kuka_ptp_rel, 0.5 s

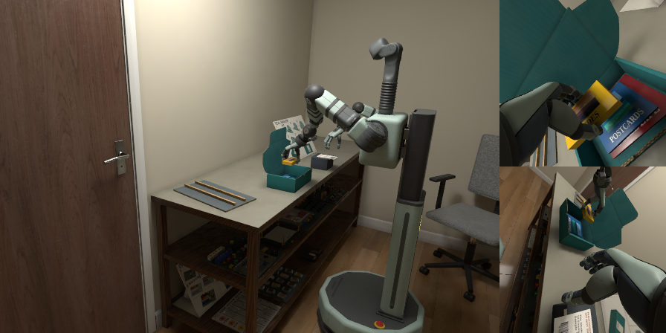R joints 149 99 50 129 72 -15 -102, 360 -314 946, 1 2 -100, 64 77 2, 59, tips 13 5 105, 17 75 106, 4 78 105, -10 77 102. L joints 125 1 53 108 54 12 11, 493 1 915, -1 0 -100, -100 5 1, 51, tips 13 -7 104, 18 -70 105, 3 -71 105, -10 -71 102. Torso joints 702. Base. Camera -178 1650 1413, 47 -83 -29, -87 -50 2

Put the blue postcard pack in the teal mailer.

R: PTP_REL {A1 -0.10, A2 0.01, A3 0.04, A4 0.05, A5 -0.06, A6 0.04, A7 0.02}
R: GRIP(61.9)
R: SET_thumb({thumb_x 0.0, thumb_y -4.4, thumb_z -0.9})
R: SET_index({index_x 0.0, index_y 2.1, index_z -0.6})
L: PTP_REL {A1 -0.64, A2 -2.85, A3 0.53, A4 -3.37, A5 1.53, A6 -1.87, A7 1.99}
L: GRIP(35.9)
